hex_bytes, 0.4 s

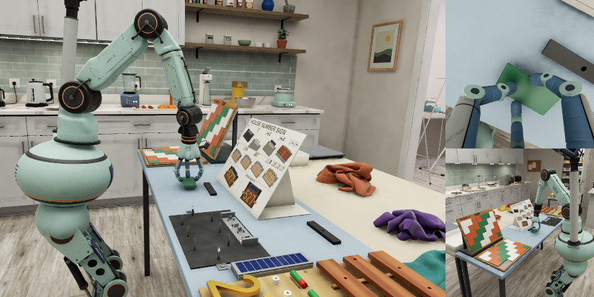R -124 396 1271, -2 99 15, 22 15 -96, 33, tips 0 -14 142, 28 9 146, -28 9 146. Base. Camera 1232, 1 21 98, 100 -3 0

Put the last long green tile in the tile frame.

6FC39B65D8167EF7E7E06800800800800800800800800800800800800
